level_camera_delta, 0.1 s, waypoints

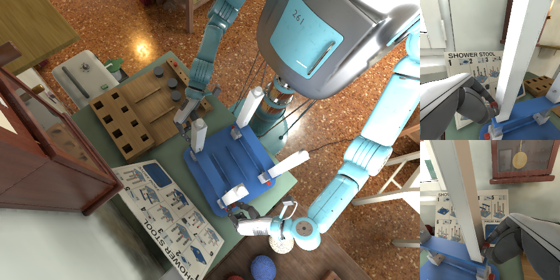R -4 774 267, 33 72 -62, -88 0 -47, 3, tips 14 34 124, 16 59 125, 6 45 63. L 131 774 40, -37 69 62, 86 0 52, 2, tips 14 -35 124, 16 -60 125, 7 -45 63. Base. Camera 1732, 7 95 32, 100 -7 0

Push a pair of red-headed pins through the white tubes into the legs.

R504500497500500500497t506533484i507467483m500500500 L499501504501502501498t506464481i508536479m500500499 B500499500
